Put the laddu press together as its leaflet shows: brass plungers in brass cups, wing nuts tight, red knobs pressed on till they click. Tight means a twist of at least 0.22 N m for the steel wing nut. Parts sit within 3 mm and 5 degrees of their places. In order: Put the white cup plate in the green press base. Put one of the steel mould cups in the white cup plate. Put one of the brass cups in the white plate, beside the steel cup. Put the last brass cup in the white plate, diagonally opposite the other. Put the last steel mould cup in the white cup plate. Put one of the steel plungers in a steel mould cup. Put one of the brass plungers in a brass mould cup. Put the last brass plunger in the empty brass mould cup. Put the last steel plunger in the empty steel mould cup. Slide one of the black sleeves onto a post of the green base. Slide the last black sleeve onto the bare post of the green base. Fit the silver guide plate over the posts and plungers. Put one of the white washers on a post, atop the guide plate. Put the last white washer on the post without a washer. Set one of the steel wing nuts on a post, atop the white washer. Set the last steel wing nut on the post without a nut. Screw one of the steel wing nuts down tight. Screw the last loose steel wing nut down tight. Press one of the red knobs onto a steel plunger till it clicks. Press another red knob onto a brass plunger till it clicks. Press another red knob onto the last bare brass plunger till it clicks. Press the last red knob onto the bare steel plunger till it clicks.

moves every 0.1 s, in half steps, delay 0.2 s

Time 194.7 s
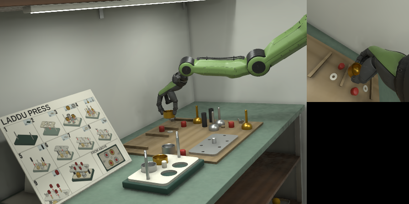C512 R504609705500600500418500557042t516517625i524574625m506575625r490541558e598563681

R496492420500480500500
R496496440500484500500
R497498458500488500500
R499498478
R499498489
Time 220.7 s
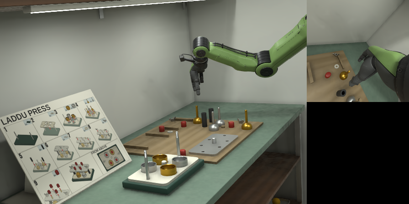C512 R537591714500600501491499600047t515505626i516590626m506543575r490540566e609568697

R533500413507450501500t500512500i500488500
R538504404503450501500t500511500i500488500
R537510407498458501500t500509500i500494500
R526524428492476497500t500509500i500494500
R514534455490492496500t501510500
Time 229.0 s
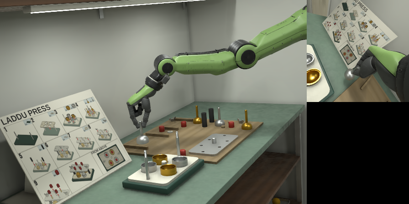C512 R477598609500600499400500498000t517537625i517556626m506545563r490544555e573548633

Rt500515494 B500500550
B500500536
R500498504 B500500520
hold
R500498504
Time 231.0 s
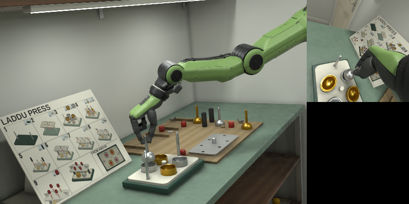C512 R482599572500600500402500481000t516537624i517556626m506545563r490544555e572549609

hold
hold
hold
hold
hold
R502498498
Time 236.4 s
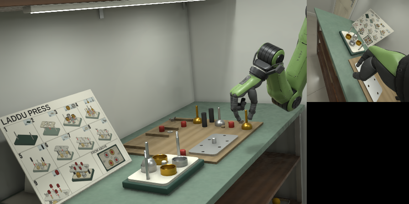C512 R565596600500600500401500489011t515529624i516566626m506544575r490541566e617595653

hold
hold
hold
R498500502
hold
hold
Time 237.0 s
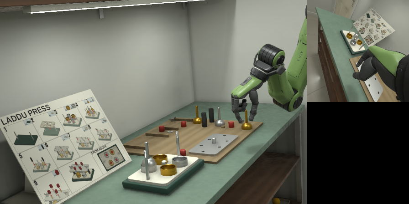C512 R566597600500600500401500489011t515529624i516566626m506544575r490541566e618595653

hold
R500500500 B500500498
B500500491
B500500478
R500500502500500500500 B500500464
B500500452
B500500442
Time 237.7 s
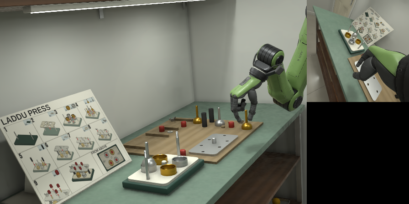C512 R565597604500600500400500492011t515529624i516566626m506544575r490541566e619595655

B500500433
B500500427
B500500423
R502500502 B500500422
B500500422
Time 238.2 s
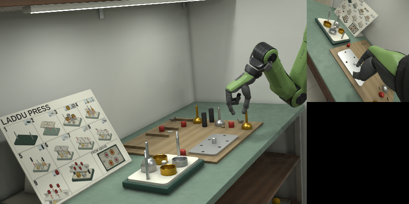C512 R565597631500600501401500514011t515529624i516566626m506544575r490541566e629595670

B500500426
B500500431
B500500438
B500500448
B500500460
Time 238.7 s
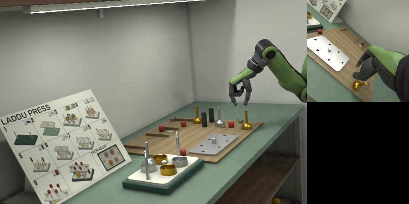C512 R575597663500600500408500540011t515529624i516566626m506544575r490541566e647595683

R497500499 B500500473
B500500485
R498500497
hold
hold
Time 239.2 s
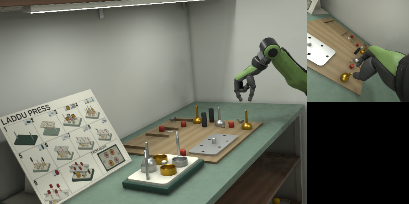C512 R582597678500600500415500552011t515529624i516566626m506544575r490541566e656595688

hold
hold
R500496500
R500492500500502500500
R503498500
R504506502
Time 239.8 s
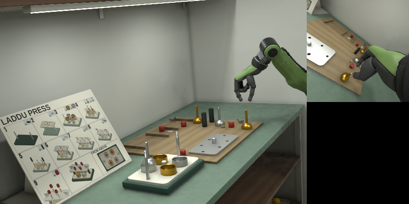C512 R582597678500600500415500552011t515529624i516566626m506544575r490541566e656595688

R502510503
R501512502
hold
hold
hold
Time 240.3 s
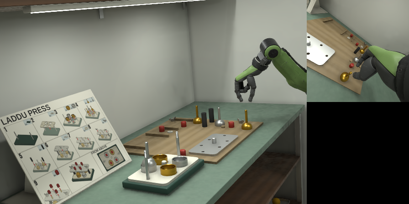C512 R583598678500600500415500553011t515529624i516566626m506544575r490541566e657595689

R500500500
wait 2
R500508500
R500516500500498500500
R498530501500496500500
R498542501500494500500
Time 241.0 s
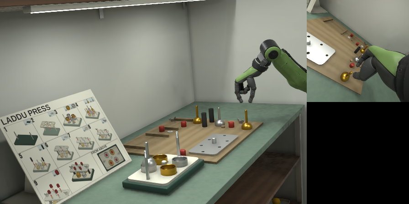C512 R582600678500600500415500552011t515529624i516566626m506544575r490541566e658595689

R498550501500492500500
R500550500500492500500
R499538498500494503500
R499524498500496503500
R500512500
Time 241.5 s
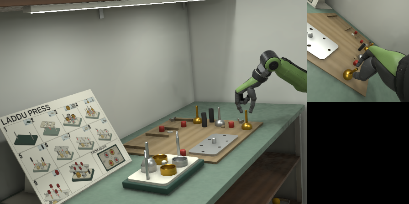C512 R582611678501600500412501547011t515529624i516566626m506544575r490541566e666596688

hold
hold
hold
Rt500505500i500493500
hold
Rt500505500i500493499
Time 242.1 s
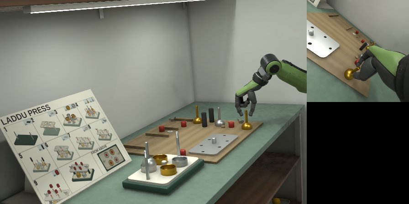C512 R582613678500600500411500546010t515529624i516565626m506544575r490541566e668596689

Rt500505500i501493500
Rt500504500i501494500
Rt500501500
Rt501506498i501492497m500500499
Rt501512495i502487494m500500497r500500497
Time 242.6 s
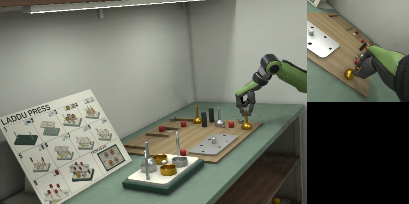C512 R582613678499600500411500546000t515535625i516557627m506544575r490541566e668596689

Rt502517494i503484493
Rm500500497r500500497
Rm500500497r500500497
Rm500500497
Rm500500497r500500497
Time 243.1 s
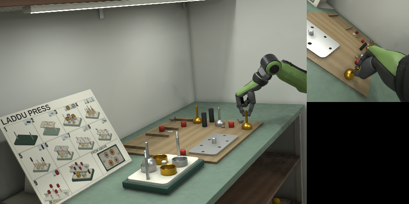C512 R582613678500600500411500546000t515536624i517555626m506544571r490541562e668596689

hold
Rm500500497r500501497
hold
Rm500500497r500501498
R500498497
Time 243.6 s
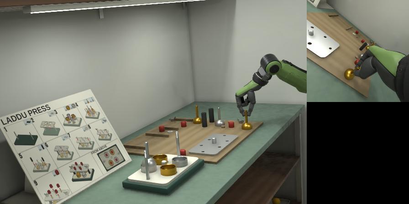C512 R582613678500600500411500546000t515536624i517555626m506544566r490541558e668596689

Rm500501498r500501499
hold
hold
R499488498
R496474498500502500500
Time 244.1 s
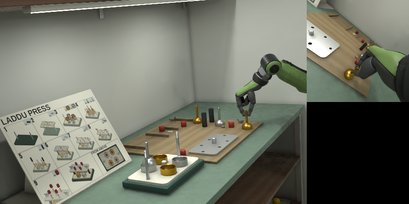C512 R582613678500600500411500546000t515536624i517555626m506545563r490543556e668596688

R482456498500506500500
R463444499500506500500
R428446499
R397458499499496498500
R374470498500490500500t503516495m500500499
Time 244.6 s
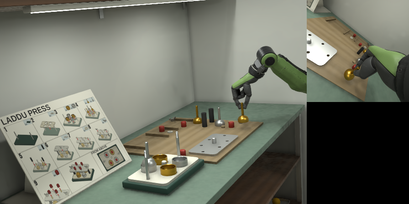C512 R577604678499600500413499549000t515536624i517555626m506545563r490543556e660596687

R365480499500486500500
R362488499500486500500
R361492500501486502500
R361494500500486503500
R362496499500486503500
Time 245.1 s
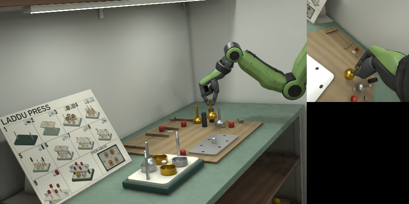C512 R543598678501600499409501540000t515536624i517555626m506545562r490543556e629590678

R370498498501486502500
R381500500502488503500
R405500500501490504500
R428498502501492504500
R454498500
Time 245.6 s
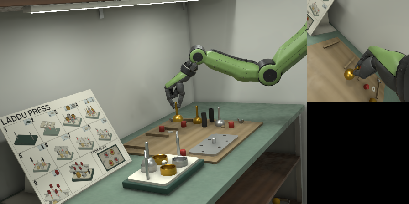C512 R509598677501600500404501529000t515536624i517555626m506545562r490543556e604572670

R474500501501498502500
R488502501
hold
R500498500501500502500
hold
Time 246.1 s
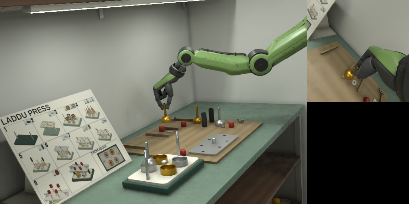C512 R500598677501600500403501526000t515536624i517555626m506545562r490543556e596561669

R502498499
R500500497500500500500 B500500506
B500500520
R499498496 B500500537
B500500552
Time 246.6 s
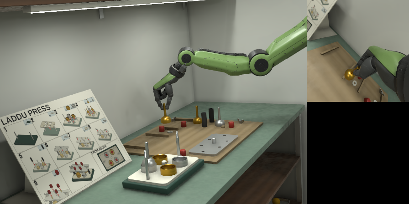C512 R499598676500600500403500524000t515536624i517555626m506545562r490543556e596561668

R500498496t504516494 B500500562
R501498497 B500500569
B500500574
B500500574
R501498497 B500500569
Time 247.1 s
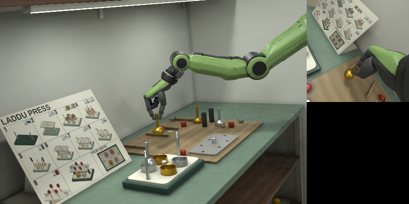C512 R491598634500600499400500504000t517536624i517555626m506545562r490543556e587561650

R501498497500500500500 B500500561
R500498500 B500500550
Rt501515495 B500500537
R501496504 B500500521
hold
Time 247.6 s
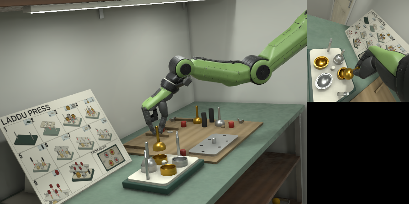C512 R491598590500600500402500481000t517536624i517555626m506545562r490543556e582561625

R501498504
hold
hold
hold
R502492500
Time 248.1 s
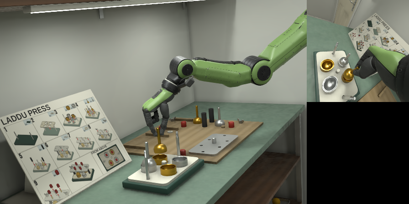C512 R492598586500600500402500479000t517536624i517555626m506545562r490543556e582561621

R502488502
R501494506
R501504508500502500500
R501510506
R500512502
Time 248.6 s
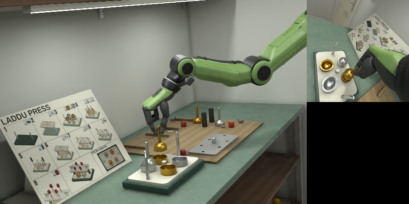C512 R492597587500600500402500479000t517536624i517555626m506545562r490543556e582561622

hold
Rt500516494
hold
hold
hold
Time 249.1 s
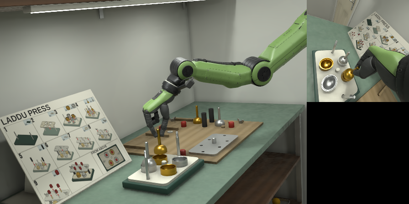C512 R492599587500600500402500480000t516536624i517555626m506545562r490543556e582562622

R500500500
R500504500500500502500
R498506500
R498508502498502502500
R498506502
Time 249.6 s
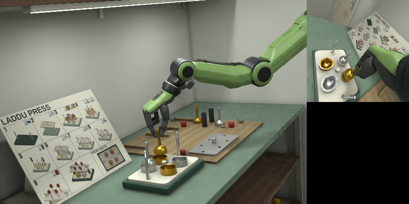C512 R492600587500600500402500480000t516536624i517555626m506545562r490543556e582562622

R500508500
R498508500
R500508500
R500506500
R502508500
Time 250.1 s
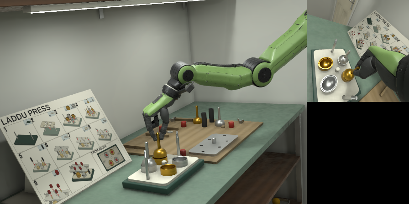C512 R491602587499600499402499481000t516536624i517555626m506545562r490543556e582563623

R500508500
R502508500
R500504498
hold
hold
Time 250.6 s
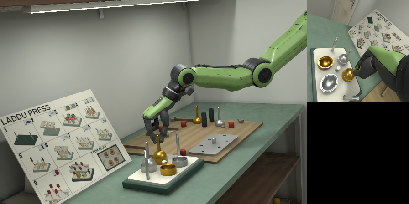C512 R491604588499600499402499481000t516536624i517555626m506545562r490543556e583564623

R502502500
hold
hold
R500500498t501508498i501492497
R498496498500500502500t500499500i500499500
R498492498t500498500i500501500
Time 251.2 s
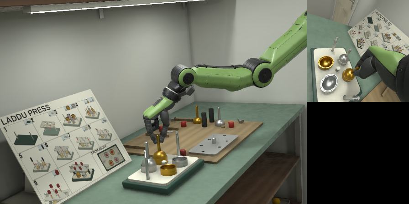C512 R491604587499600499402498481000t516537624i517556626m506545562r490543556e583564623

R498490500t500498500i500502500
R500484500t500497500i500504500
R503478504500502500500t500493500i499509500m500500502r500499502
R510470517500506500500t500494500m500497504r500499505
R521468535500510498500t500497500m500500505r500498506
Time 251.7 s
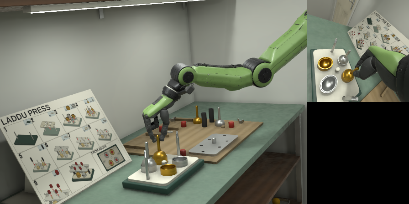C512 R491603587498600499402498480003t515533624i517558626m506545562r490543556e583563623

R535478562502518498500i499501500m500498505r500499506
R544488579502522498500t500501500m500500507r500499505
R544498579502524498500i499499499
R538500565500522498500
R525504545502516498500m500501502
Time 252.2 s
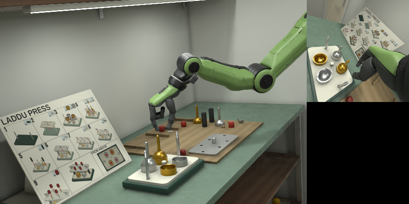C512 R498596599498600499400498492011t515528624i515566626m507543570r490540564e586571631

R514504526502508498500
R506504511
R503502504500502500500
hold
hold
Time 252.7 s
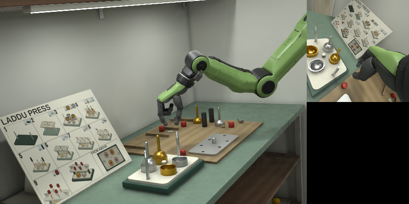C512 R503597610499600500400499504011t515528624i515565625m507544574r490540566e590576639

hold
B500500494
B500500482
R500500502 B500500467
R501500504 B500500454
R501500504 B500500444
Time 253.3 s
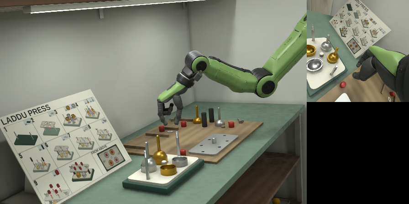C512 R503597613499600500400499507011t515528624i515565625m507544574r490540566e590576641

B500500435
B500500428
R501500502500500500500 B500500424
B500500422
B500500423
